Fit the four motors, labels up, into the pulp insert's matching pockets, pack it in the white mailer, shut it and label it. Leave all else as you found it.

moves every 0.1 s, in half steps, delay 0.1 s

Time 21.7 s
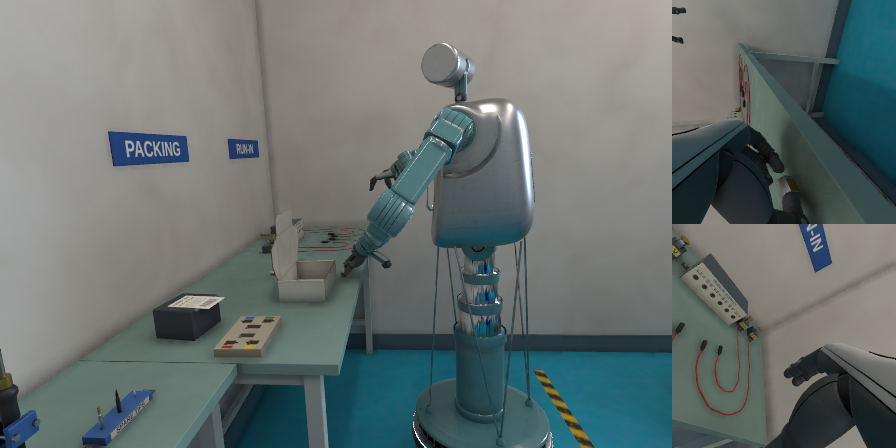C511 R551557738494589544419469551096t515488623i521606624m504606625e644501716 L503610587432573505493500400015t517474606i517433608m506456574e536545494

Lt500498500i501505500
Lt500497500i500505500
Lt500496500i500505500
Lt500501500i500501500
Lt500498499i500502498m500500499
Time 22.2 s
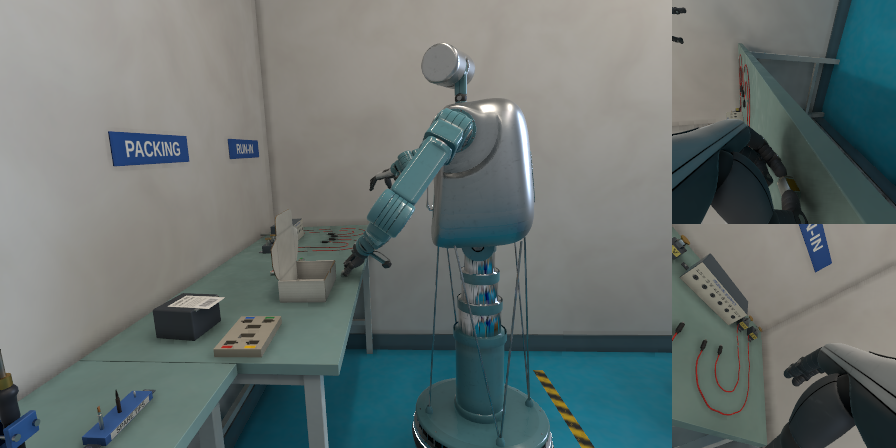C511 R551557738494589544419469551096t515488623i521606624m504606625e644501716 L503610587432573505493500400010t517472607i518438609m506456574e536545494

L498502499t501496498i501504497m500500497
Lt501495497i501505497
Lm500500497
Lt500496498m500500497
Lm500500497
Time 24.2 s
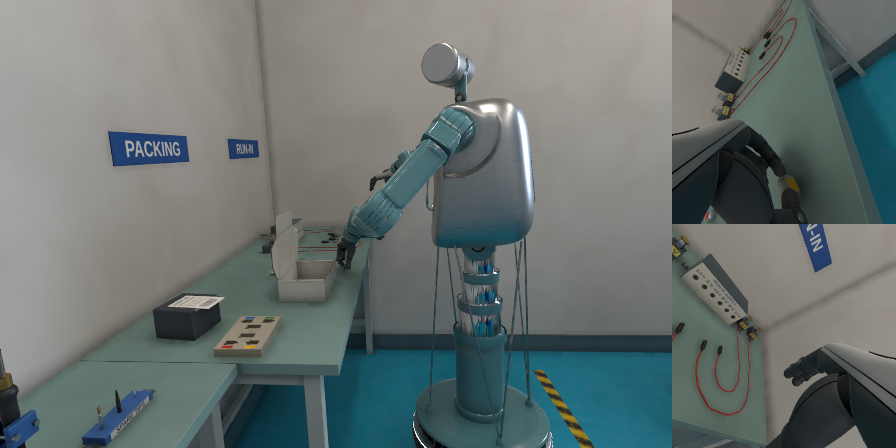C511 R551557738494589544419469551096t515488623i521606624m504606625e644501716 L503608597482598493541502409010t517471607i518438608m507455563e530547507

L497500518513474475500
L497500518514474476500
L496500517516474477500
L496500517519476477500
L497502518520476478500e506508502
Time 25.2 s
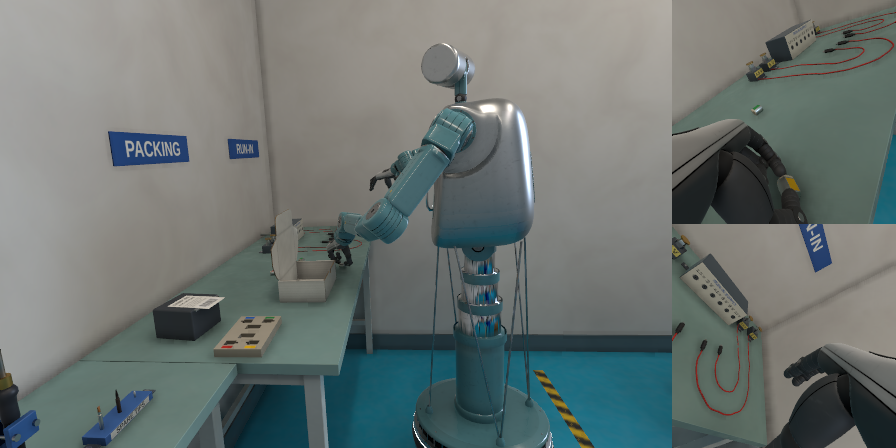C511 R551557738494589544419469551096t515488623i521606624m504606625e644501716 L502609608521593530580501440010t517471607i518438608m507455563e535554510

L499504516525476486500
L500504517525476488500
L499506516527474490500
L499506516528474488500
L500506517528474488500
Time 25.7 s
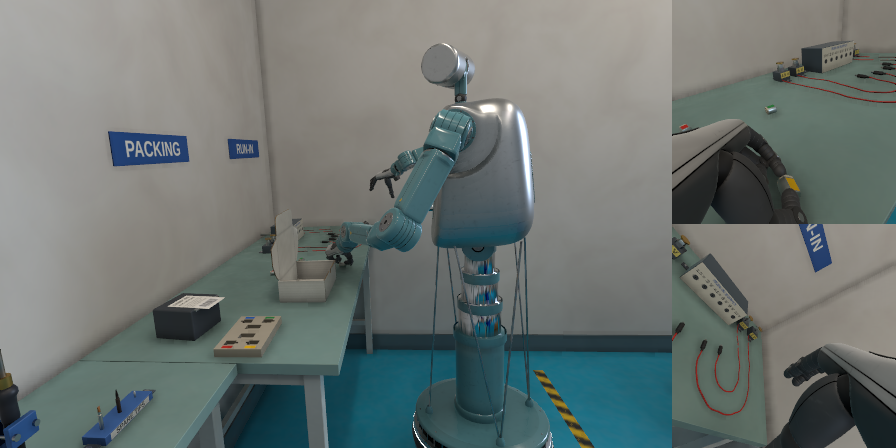C511 R551557738494589544419469551096t515488623i521606624m504606625e644501716 L502609614522580556592502461010t517471607i518438608m507455563e545561512

L501508516524476490500
L502512511520480492500
L501512508513486495500
hold
L500506503
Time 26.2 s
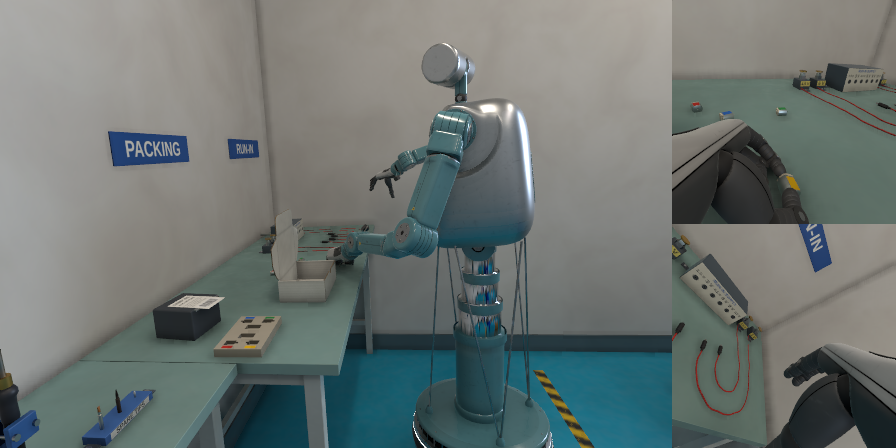C511 R552557737494589544419469551096t515488623i521606624m504606625e644501716 L502610617518568571597500476009t518470607i518438608m507455563e554566515

L500504500500500500500
hold
hold
Lt499498498i500503499
Lt500499500i500501500
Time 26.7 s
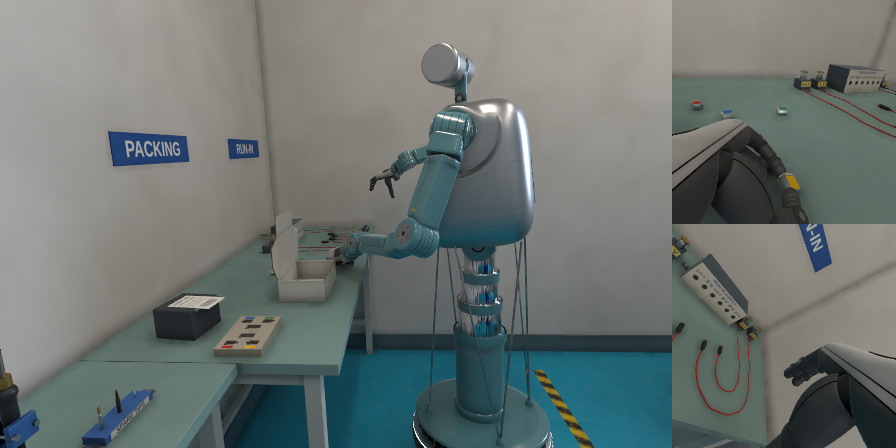C511 R551557737494589544419469551096t515488623i521606624m504606625e644501716 L502611617517567572597500476009t518470607i518438608m507455563e554566515

Lt500501500i500499500
Lt500502500i500498500
Lt500503500i500497500
Lt499504500
Lt499507501i499493500m500501504
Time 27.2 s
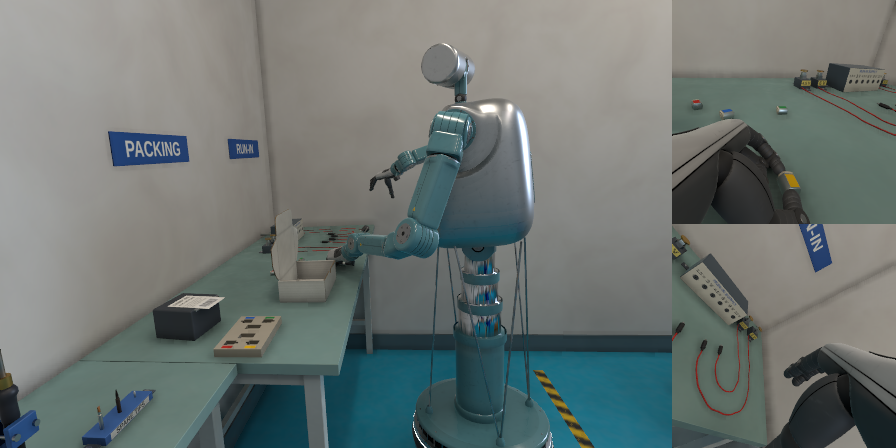C511 R551557738494589544419469551096t515488623i521606624m504606625e644501716 L502611617517568571597500476014t518474606i518434608m507455563e554566515

Lt499505500m500502507
Lt499503500m500502507
Lm500500506
Lm500499504
Lm500499503
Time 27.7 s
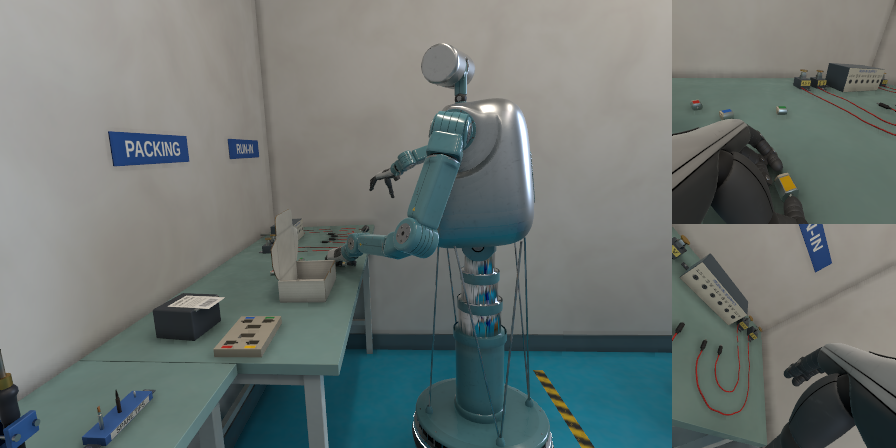C511 R551557738494589544419469551096t515488623i521606624m504606625e644501716 L502611617517568571597500476021t517479607i517428608m507457572e554566515

hold
hold
L499476502497504500500t500498499i500502499
L499454502494508501500t500496499i501504499m500500499
L499460504490518503500t500499500i500501500m500500501
L499482504487528505500
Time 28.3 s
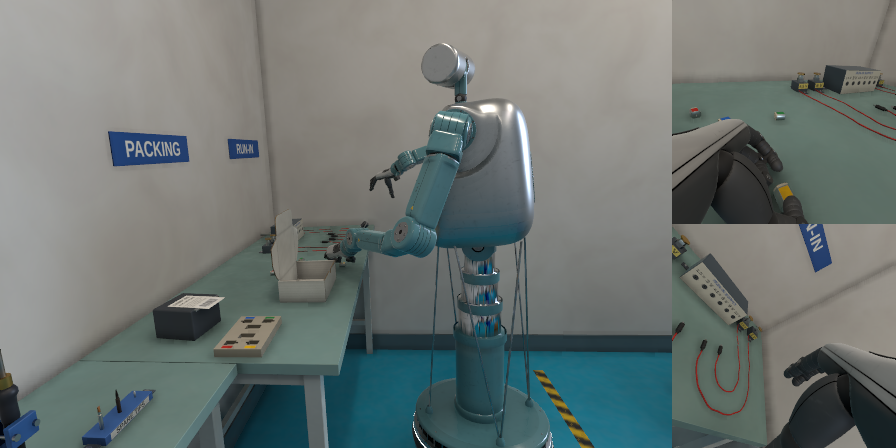C511 R551557738494589544419469551096t515488623i521606624m504606625e644501716 L502605617520570568596500472018t517476606i517431607m507456573e549563513

L496490502484532506500t500501500
L496492502484532506500e429452497
L498492503484532509500e437452502
L499494502484532509500
L499494502484532509500
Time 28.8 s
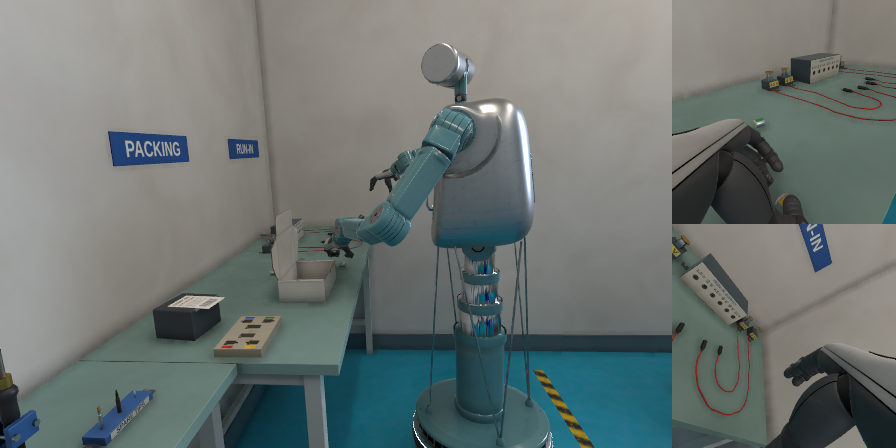C511 R551557738494589544419469551096t515488623i521606624m504606625e644501716 L502603617532581550584501445019t517477606i517430608m507456575e532552513

L499494502486532510500
L499492504488534511500
L499492504488534514500
L499492504488532514500
L500492503488532514500
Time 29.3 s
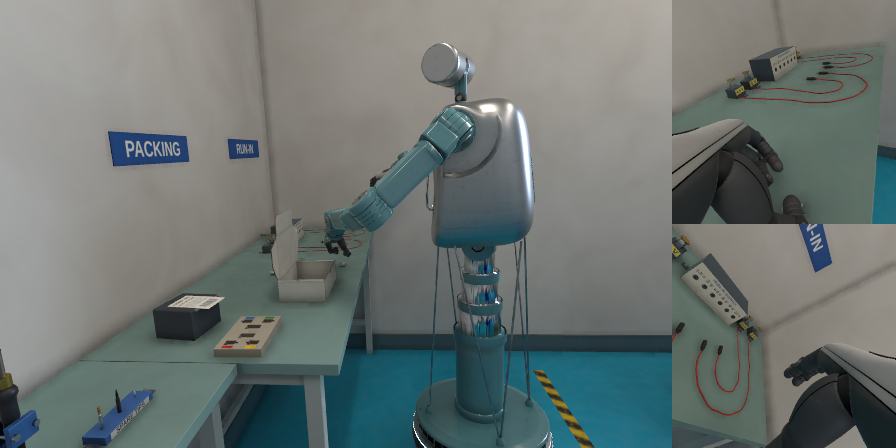C511 R551557738494589544419469551096t515488623i521606624m504606625e644501716 L502602617534589529563500423019t517477606i517430608m507456575e523544518

L500492503490532515500
L500494503491532516500
L502494504491532516500
L503494502491532516500
L502494501494532515500
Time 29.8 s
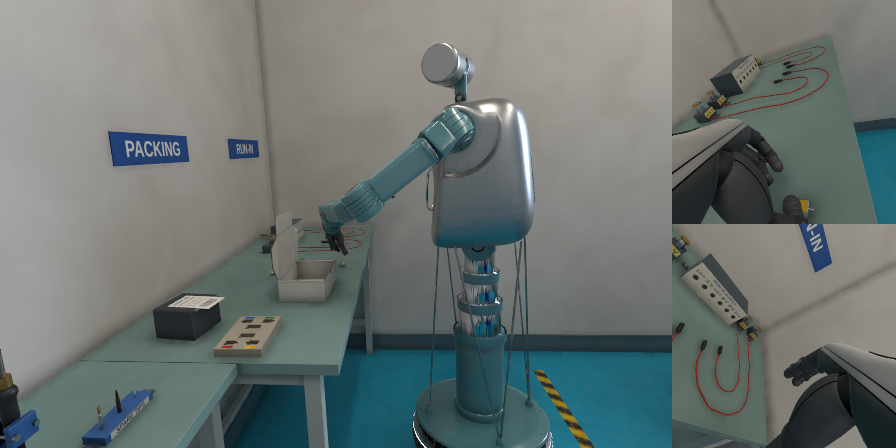C511 R551557738494589544419469551096t515488623i521606624m504606625e644501716 L502600617527596511538500407019t517477606i517430608m507456575e519539523

L500494500496532517500
L502492501497532518500
L503494500497532518500
L502494501497532518500
L501496498497532518500
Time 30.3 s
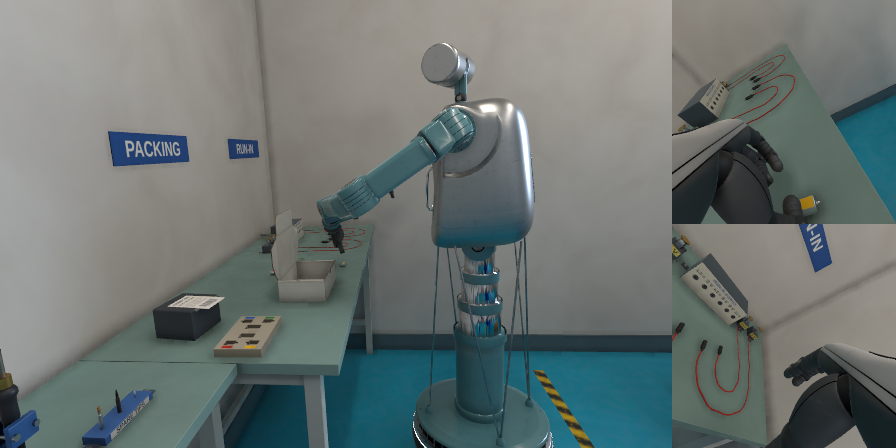C511 R551557738494589544419469551096t515488623i521606624m504606625e644501716 L502599617515599502512501401019t517477606i517430608m507456575e518537525

L501498498499532519500
L501500498501528516500e493490503
L503500500500518510500
L500500500
hold
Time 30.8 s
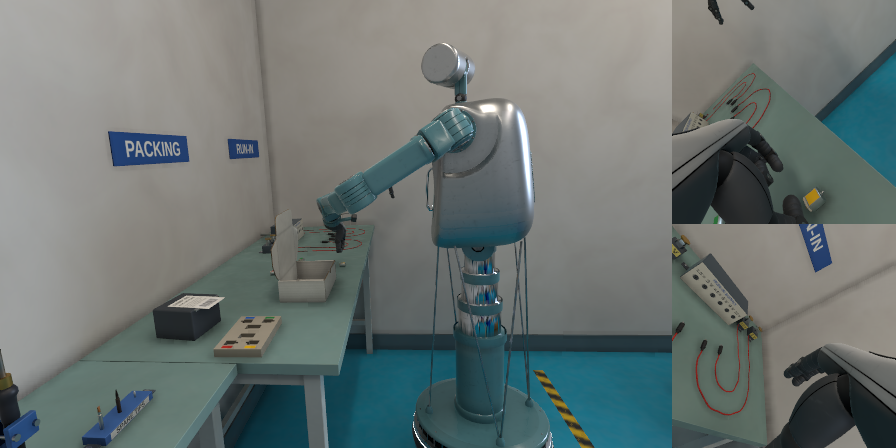C511 R551557738494589544419469551096t515488623i521606624m504606625e644501716 L502598616500600500485500401019t517477606i517430608m507456575e516535526

hold
L500522500
L500544500
L501554498
L500552500
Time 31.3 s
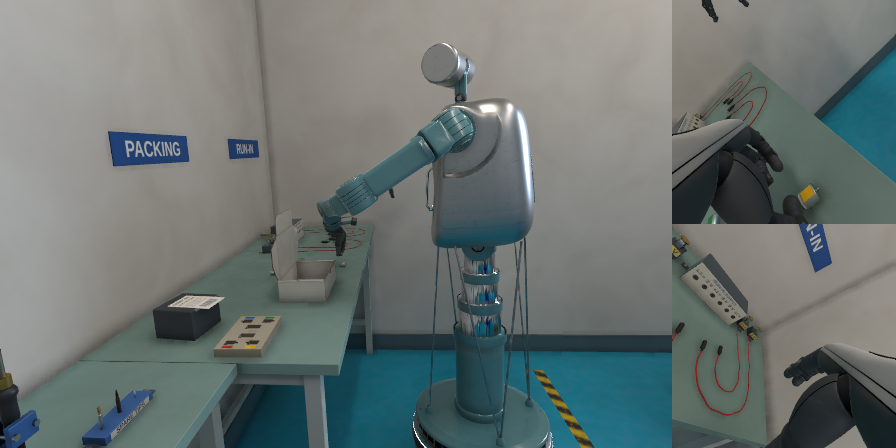C511 R551557738494589544419469551096t515488623i521606624m504606625e644501716 L502604617500600500486500401019t517477606i517430608m507456575e518538528

L500546500
L502536501
L500520500
L500506500
hold
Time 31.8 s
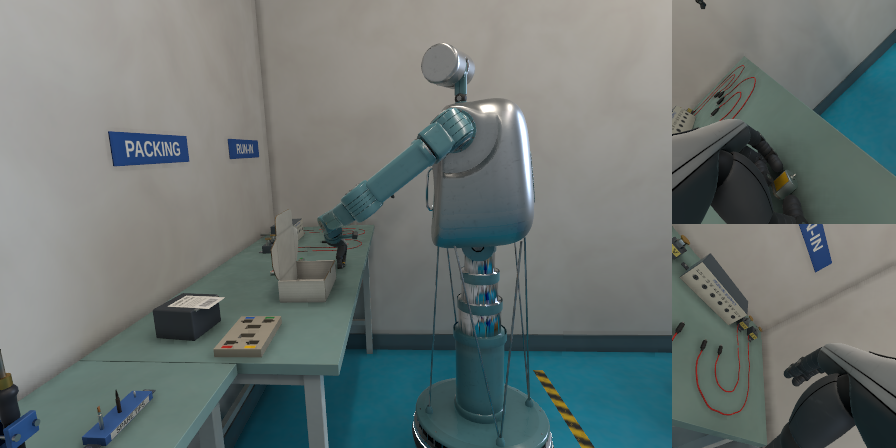C511 R551557738494589544419469551096t515488623i521606624m504606625e644501716 L502613617500600500486500401019t517477606i517430607m507456575e520542531

hold
Lt500495500i500505500
hold
Li500505500
Li501505500
Lt501498500i501505500
Lt501498500i501505500
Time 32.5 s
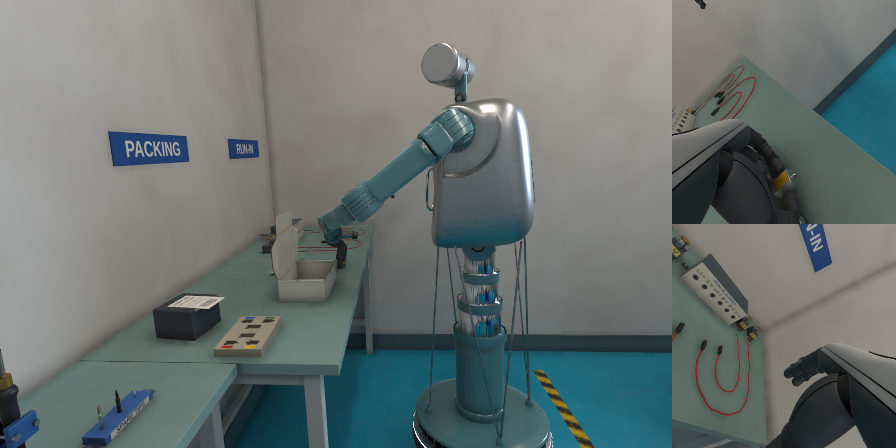C511 R551557738494589544419469551096t515488623i521606624m504606625e644501716 L502613616500600500486500401011t517472606i518437608m507456575e520542530

Lt500497500i500505500
Lt500501500i500501500
Lt500498499i500502499m500500498
Lt500496498i501504497m500500497
Lt500495498m500500497
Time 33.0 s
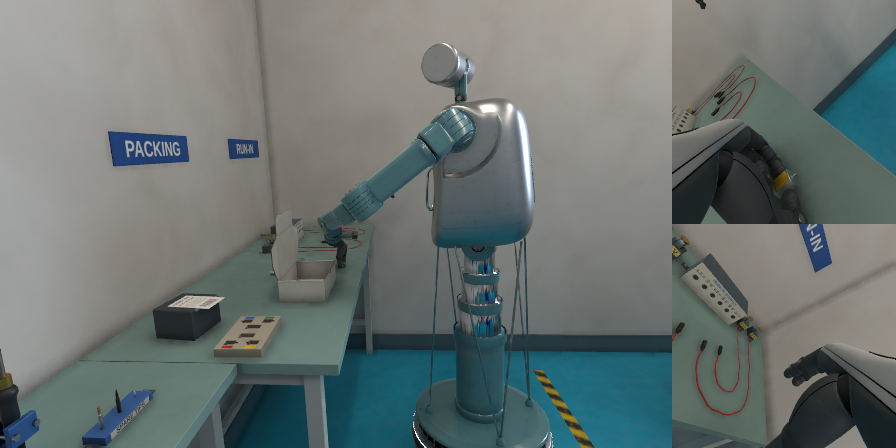C511 R551557738494589544419469551096t515488623i521606624m504606625e644501716 L502613617500600500486500401009t517471606i518440608m507456574e520542530

Lt500494498i501506498m500500497
Lm500500497
Lm500500497
Lm500500497
hold
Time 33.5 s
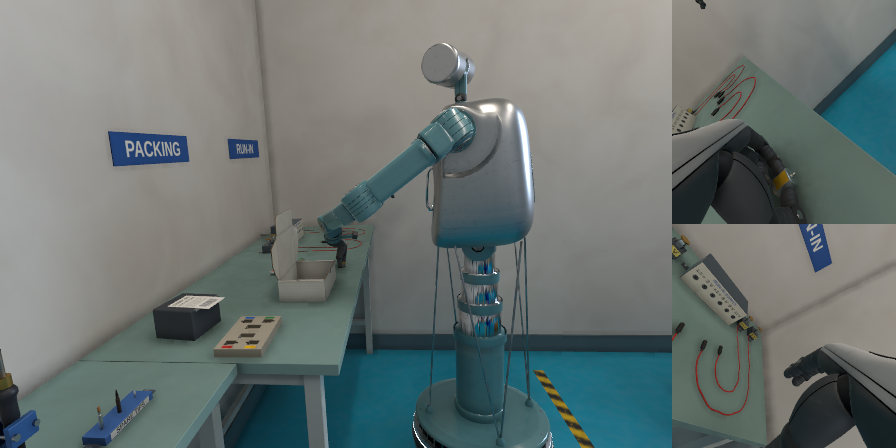C511 R551557738494589544419469551096t515488623i521606624m504606625e644501716 L502613616500600500486500401006t517469606i518440608m507456569e520541530

Li501506497m500500497
hold
Lm500500497
hold
hold
L500472497500496500500m500499498
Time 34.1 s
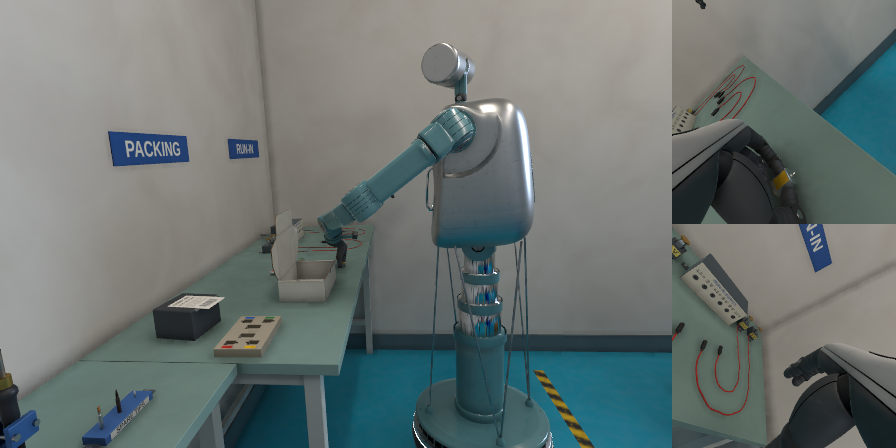C511 R551557738494589544419469551096t515488623i521606624m504606625e644501716 L502613616500600500486500401006t518468607i518440608m507456564e520541530

L496442492501490498500
L487428474500478497500
L482432453498466496500
L477436442498462496500
L476442437500460497500e499466428
